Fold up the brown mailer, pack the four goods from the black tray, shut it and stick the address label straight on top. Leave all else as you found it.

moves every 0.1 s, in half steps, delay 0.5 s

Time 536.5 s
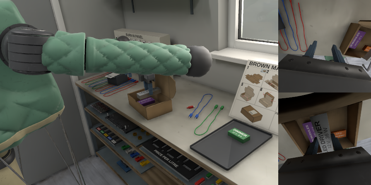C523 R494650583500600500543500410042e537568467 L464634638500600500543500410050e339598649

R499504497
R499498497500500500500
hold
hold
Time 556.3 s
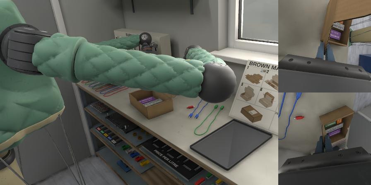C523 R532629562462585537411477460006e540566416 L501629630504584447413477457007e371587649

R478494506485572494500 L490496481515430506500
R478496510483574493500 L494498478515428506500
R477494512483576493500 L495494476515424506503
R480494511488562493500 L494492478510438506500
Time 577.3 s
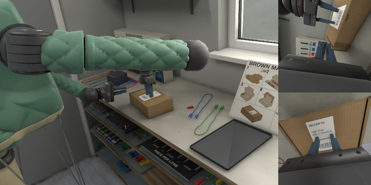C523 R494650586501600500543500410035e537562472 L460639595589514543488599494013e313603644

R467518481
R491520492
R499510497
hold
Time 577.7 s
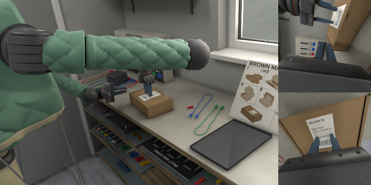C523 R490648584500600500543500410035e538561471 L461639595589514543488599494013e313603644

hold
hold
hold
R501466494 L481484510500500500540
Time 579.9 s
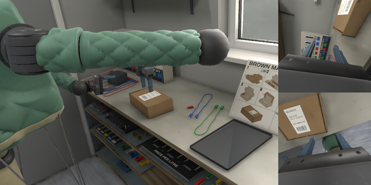C523 R493626555500600500543500410069e545548442 L445629604589513543488599494060e295587648

hold
hold
hold
hold
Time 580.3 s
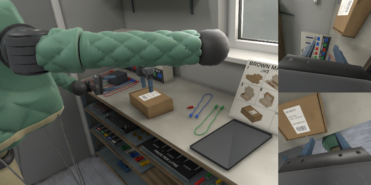C523 R493626554500600500543500410069e545548442 L445629604589513543488599494060e296588647

hold
hold
hold
hold
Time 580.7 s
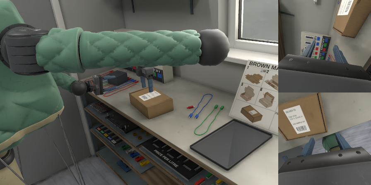C523 R493626554500600500543500410069e545548442 L445629604589513543488599495060e296588647

hold
hold
hold
hold
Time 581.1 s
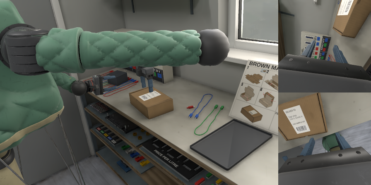C523 R493626554500600500543500410069e545548442 L445629604589513543488599494060e296588647

done
